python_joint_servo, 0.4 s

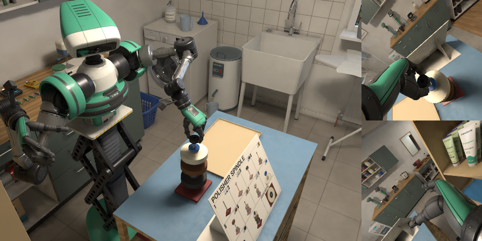R joints 12 45 62 133 63 -97 82, 342 -462 518, 81 49 -32, 51 -86 -3, 96, tips 15 -12 123, 21 106 124, 4 106 125, -13 107 122, -28 104 102. L joints 108 25 -100 98 69 -73 74, 520 -1 293, 1 0 -100, -100 5 0, 23, tips 15 -20 124, 15 -72 125, 6 -45 63, -10 -43 56, -22 -42 51. Torso joints 386. Base. Camera 1018 -836 1076, -45 68 -58, 84 55 -2
right.servo_j([0.214, 0.777, 1.081, 2.313, 1.106, -1.693, 1.430])
right.gripper.move(0.096)
right.move_thumb(0.015, -0.012, 0.123)
right.move_index(0.021, 0.106, 0.124)
right.move_middle(0.004, 0.106, 0.125)
right.move_ring(-0.013, 0.107, 0.122)
right.move_little(-0.028, 0.104, 0.102)
left.servo_j([1.878, 0.445, -1.737, 1.712, 1.199, -1.282, 1.297])
left.gripper.move(0.023)
left.move_thumb(0.015, -0.020, 0.124)
left.move_index(0.015, -0.072, 0.125)
left.move_middle(0.006, -0.045, 0.063)
left.move_ring(-0.010, -0.043, 0.056)
left.move_little(-0.022, -0.042, 0.051)
torso.move(0.386)
base.move(0.000, 0.000, 0.000)

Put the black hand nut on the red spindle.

right.servo_j([0.214, 0.775, 1.083, 2.312, 1.107, -1.693, 1.427])
left.servo_j([1.869, 0.439, -1.742, 1.713, 1.187, -1.277, 1.308])
left.gripper.move(0.008)
left.move_thumb(0.015, -0.032, 0.122)
left.move_index(0.016, -0.059, 0.123)
left.move_ring(-0.011, -0.043, 0.056)
